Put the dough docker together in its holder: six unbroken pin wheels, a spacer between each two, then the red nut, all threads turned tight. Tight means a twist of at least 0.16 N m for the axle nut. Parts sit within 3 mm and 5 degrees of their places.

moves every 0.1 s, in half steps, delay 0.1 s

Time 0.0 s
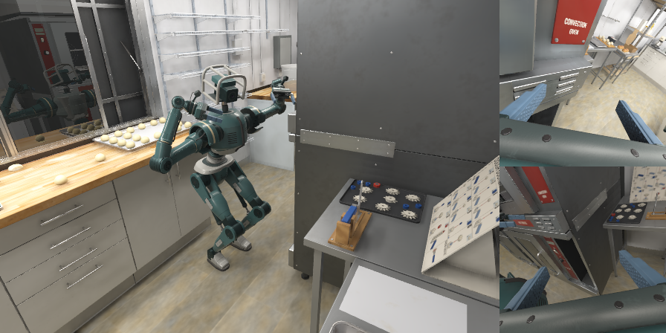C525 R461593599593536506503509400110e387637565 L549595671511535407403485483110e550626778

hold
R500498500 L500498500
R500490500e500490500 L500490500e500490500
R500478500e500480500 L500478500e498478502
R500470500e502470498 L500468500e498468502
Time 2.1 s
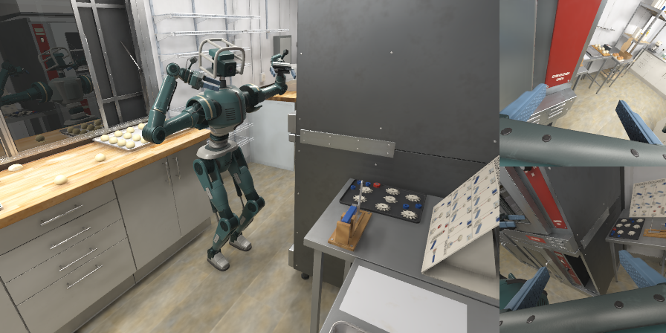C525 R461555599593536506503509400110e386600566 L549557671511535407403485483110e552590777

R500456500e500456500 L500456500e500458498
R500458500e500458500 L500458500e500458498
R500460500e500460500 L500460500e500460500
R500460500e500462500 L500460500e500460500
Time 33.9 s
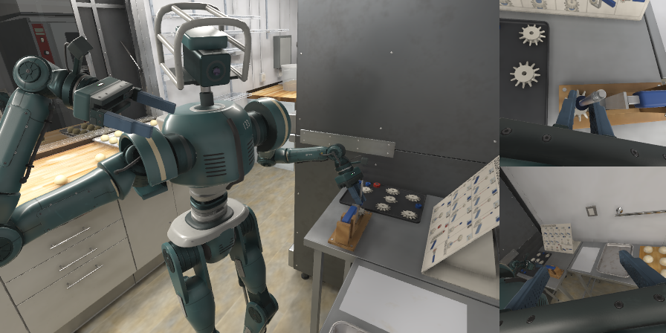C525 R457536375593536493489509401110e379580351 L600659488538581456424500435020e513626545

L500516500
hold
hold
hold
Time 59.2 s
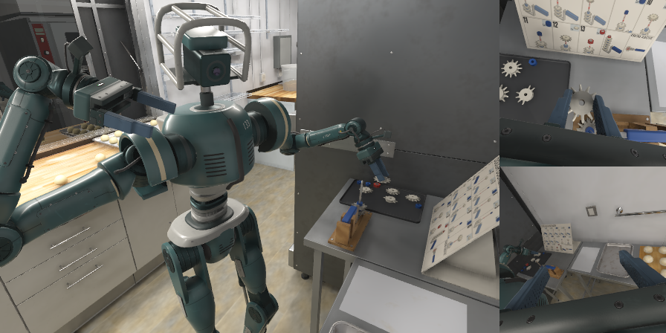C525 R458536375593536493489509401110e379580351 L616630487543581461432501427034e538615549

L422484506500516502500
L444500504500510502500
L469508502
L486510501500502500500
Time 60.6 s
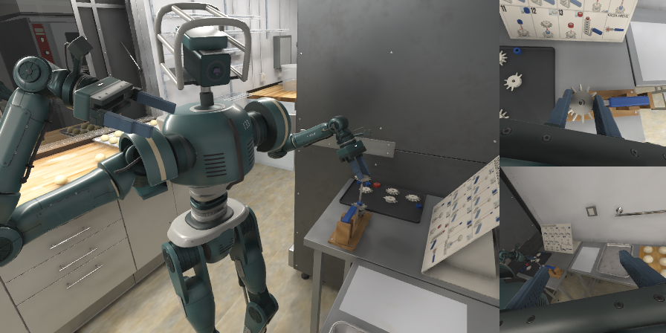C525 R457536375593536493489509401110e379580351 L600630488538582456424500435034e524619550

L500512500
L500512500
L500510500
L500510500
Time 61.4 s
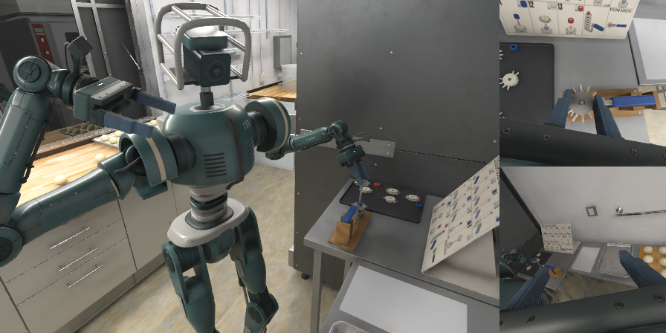C525 R457536375593536493489509401110e379580351 L600634488538582456424500435034e521620549

L500500500
hold
hold
L500518500
L500540500
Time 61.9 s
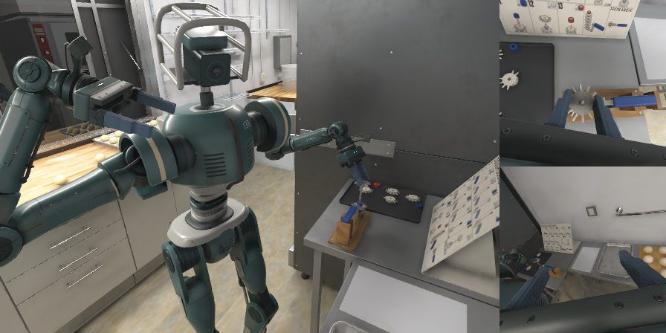C525 R457536375593536493489509401110e379580351 L600636488538582456424500435034e521620549

L500556500
L500564502
L500560502
L502550500
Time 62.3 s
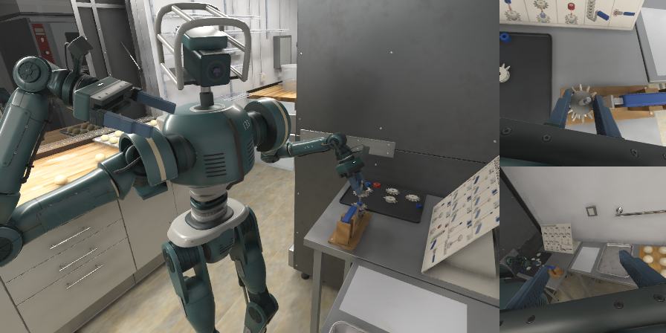C525 R457536375593536493489509401110e379580351 L600648488538582456424500435034e517623548

L502536500
L502524500
L500512500
hold
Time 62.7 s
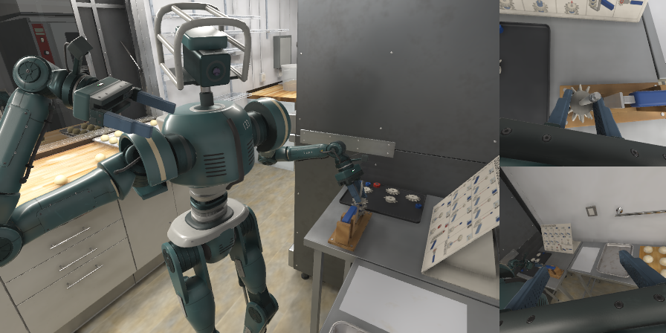C525 R457536375593536493489509401110e379580351 L600654488538582456424500435034e514625546

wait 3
L502498502
hold
hold
L502500500500498500514
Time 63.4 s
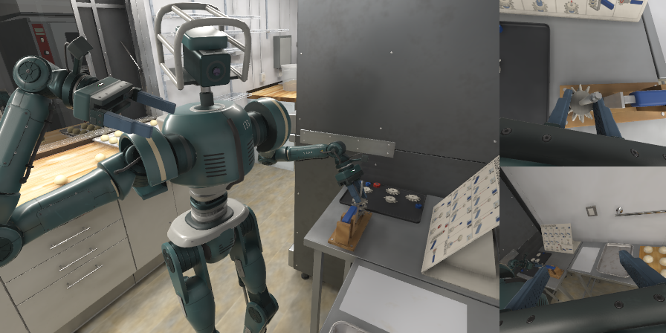C525 R457536375593536493489509401110e379580351 L600654488537582456424500435034e514625546

hold
L500500500500500500500
hold
L498496502
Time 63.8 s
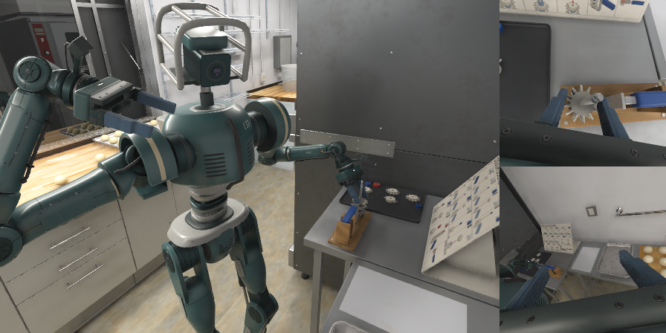C525 R458536375593536493489509401110e379580351 L600654488538582456424500435048e514625546

L492476511
L483456523
L487446548500498500500
L499448571500494500500
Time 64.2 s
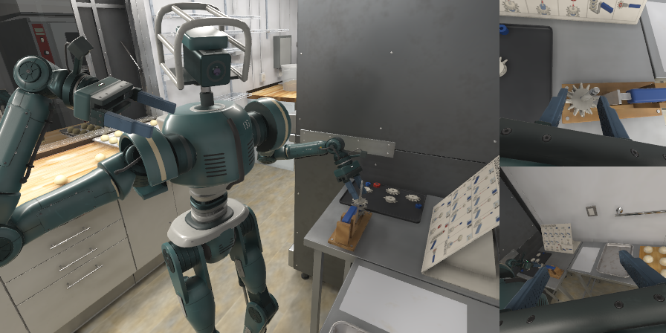C525 R458536375593536493489509401110e379580351 L598650491538582456424500435048e513623548

L525474584498490500500
L554504583498486500488
L581522558500486498500
L599530527500486498500
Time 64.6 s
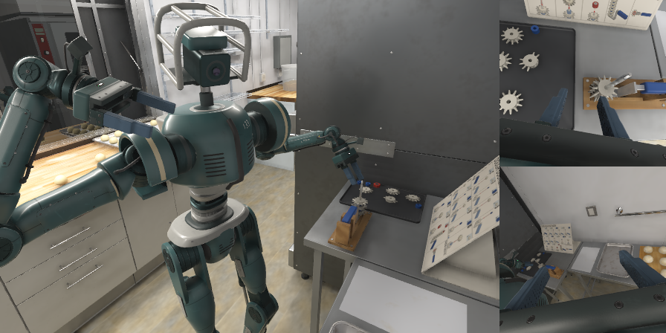C525 R457536375593536493489509401110e379580351 L605644509542581459430499428042e515620550

L606532500500486498500
L607532485500486500500
L608530478500486500500
L608530476500486498500
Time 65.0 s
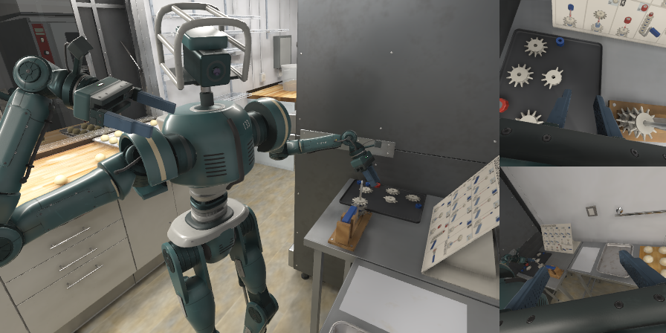C525 R457536375593536493489509401110e379580351 L625650509545581462436500423036e528620548

L607530473500486498500
L605530473500488498500
L604530475498488498500e585492447
L598528476498488498500
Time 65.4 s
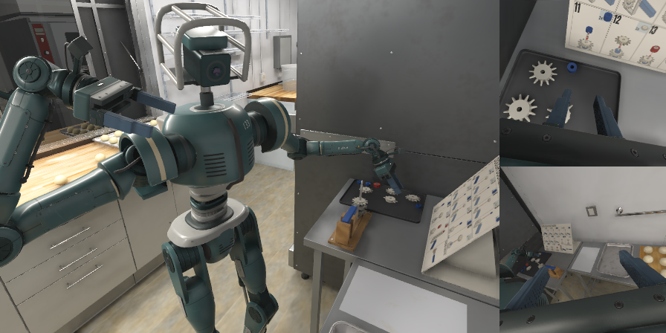C525 R457536375593536493489509401110e379580351 L650658503549580467444500417036e553617538

L581522481500490498500
L557514488502492498500
L530508493
L511502496500498498500
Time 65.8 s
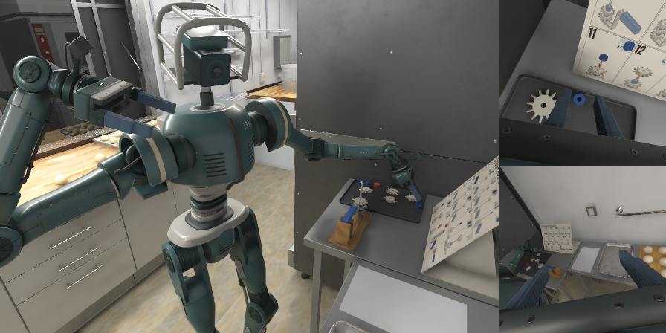C525 R458536375593536493489509401110e379580351 L664662500551580469450499414036e562616530

hold
hold
hold
L500516500
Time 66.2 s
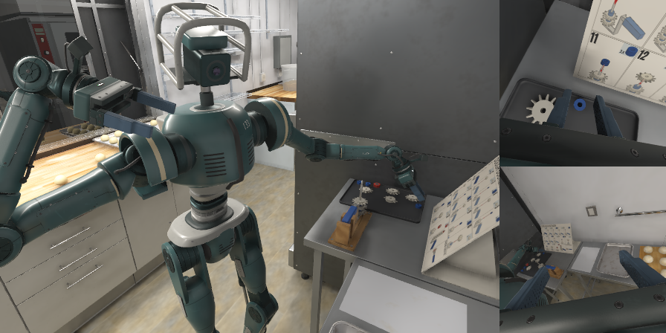C525 R457536375593536493489509401110e379580351 L666662500552580470450500413036e563616529

L498532500
L498534498
L500526498
L500524500
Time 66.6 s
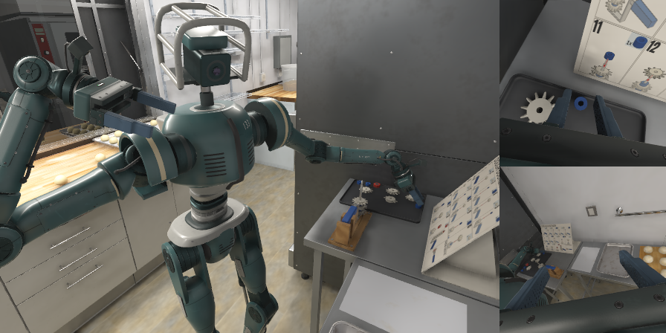C525 R458536375593536493489509401110e379580351 L665668499552580470450500413036e563617527

L500522500
L500514500
hold
hold
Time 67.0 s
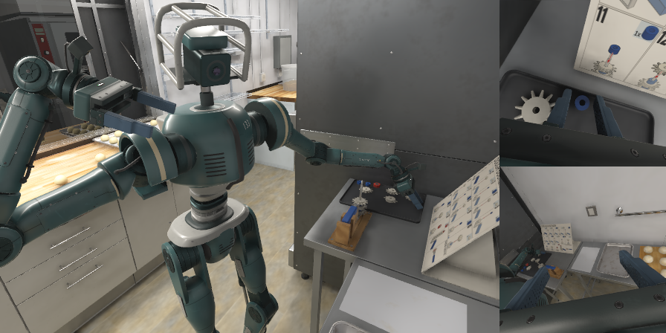C525 R458536375593536493489509401110e379580351 L665671499552580470450500413036e563618526

L500500500500500500464
hold
hold
hold
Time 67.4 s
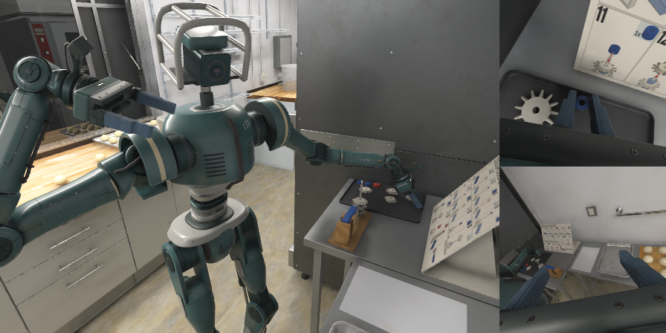C525 R457536375593536493489509401110e379580351 L665671499552580470450500413021e563618526

hold
hold
L498472500
L490446498
L462428495500506500500e473490544
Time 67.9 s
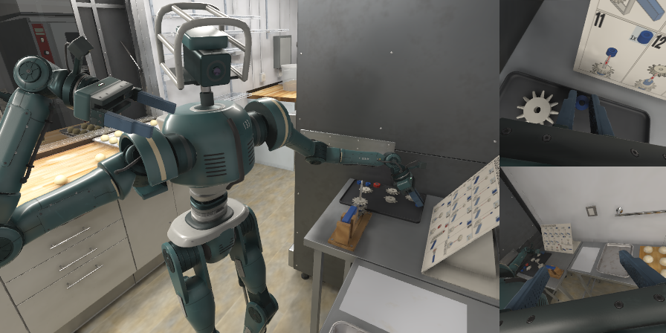C525 R458536375593536493489509401110e379580351 L665666499552580470450500413020e562617529

L435428490500512500500e454496552
L419430487500514500500e445498553
L412436483500514502500e444500547
L408438483500514502500e444504538
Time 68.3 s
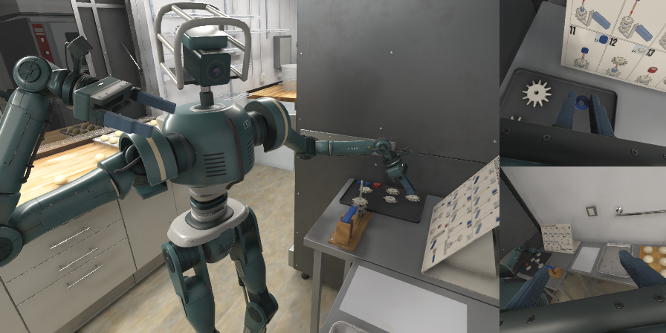C525 R457536375593536493489509401110e379580351 L651652497550580466444500417020e554616537

L408438483500516500500e445506530
L408438483500516500500
L406440482500516502500
L406440482502516502500
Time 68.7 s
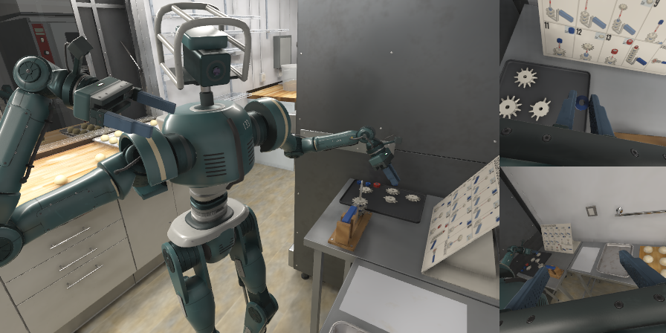C525 R457536375593536493489509401110e379580351 L629637493546580461435500424020e540617546

L405444484500516502500
L401456483500514502500
L401472483500514500500
L419488485500512500500
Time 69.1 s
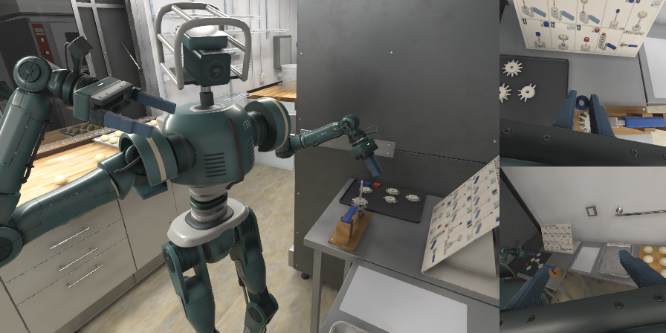C525 R457536375593536493489509401110e379580351 L611628490542580457428501430020e532618548

L443500489500508502500
L469508494500506502500
L486512497
L496512499
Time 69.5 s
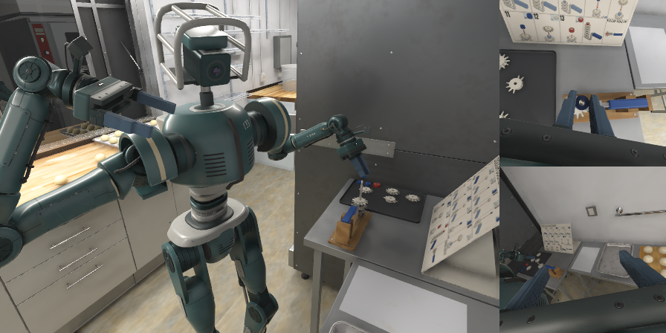C525 R457536375593536493489509401110e379580351 L600628488539580455424500435020e524620549

L498510500
L500506500
hold
hold
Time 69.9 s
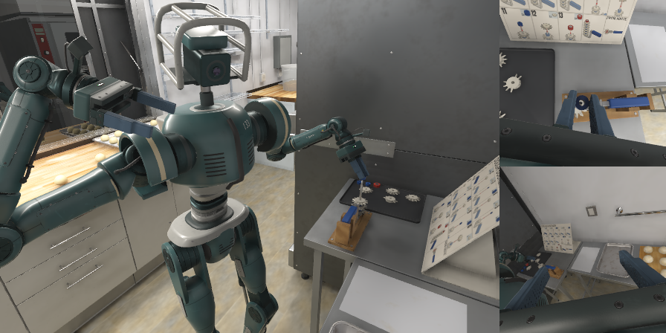C525 R457536375593536493489509401110e379580351 L600630488539580454424500435020e522621548

L500502498
L500506498
L500510498
L500512500
L500512500
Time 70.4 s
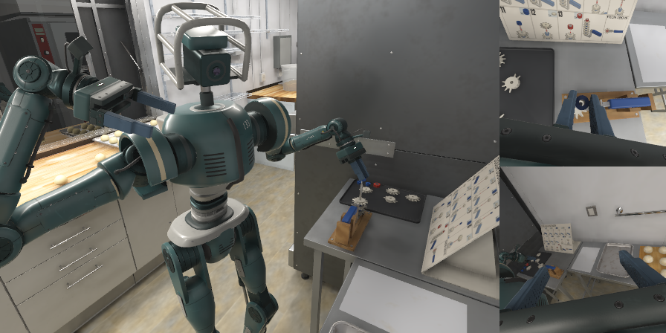C525 R457536375593536493489509401110e379580351 L600631488539580454424500435020e522622548

L500512500
L500512500
L500510502
L500510502
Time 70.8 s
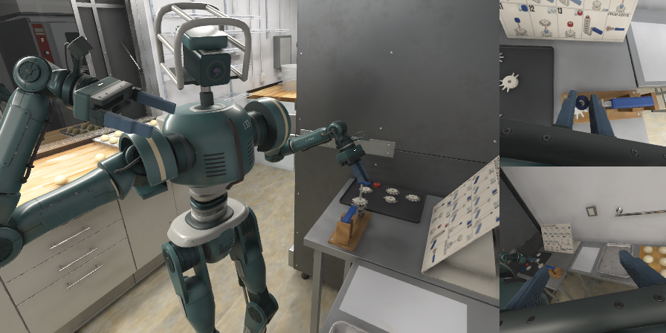C525 R457536375593536493489509401110e379580351 L600634488539580454424500435020e520622548

L500512500
L500510500
hold
hold
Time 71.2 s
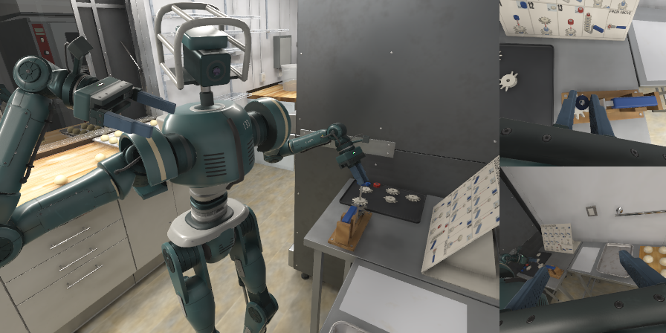C525 R457536375593536493489509401110e379580351 L600636488539580454424500435020e520623547

hold
L500524500
L500548500
L500564500
L500566500
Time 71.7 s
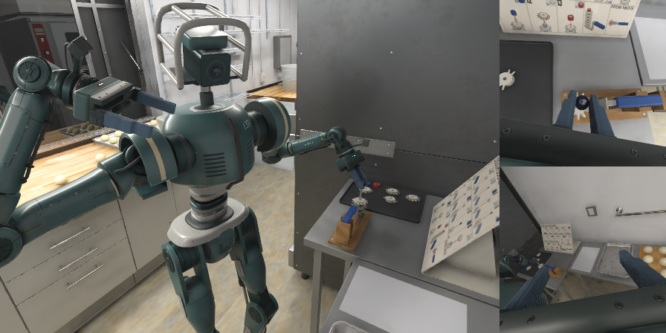C525 R457536375593536493489509401110e379580351 L600642488539580454424500435020e516625546

L500550500
L502532500
L500516500
hold
